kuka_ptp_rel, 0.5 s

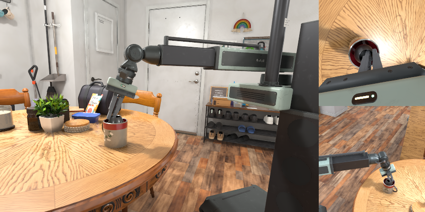R joints -84 213 0 -71 90, 133 814 117, 4 33 -94, 10 94 33, 7. Torso joints 619. Camera -591 938 300, 89 -41 -19, -41 -91 3

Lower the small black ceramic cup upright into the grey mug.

PTP_REL {A1 0.00, A2 0.1, A3 0.02, A4 0.08, A5 -0.01}
GRIP(0.1)
SET_torso({t1 -44.2})
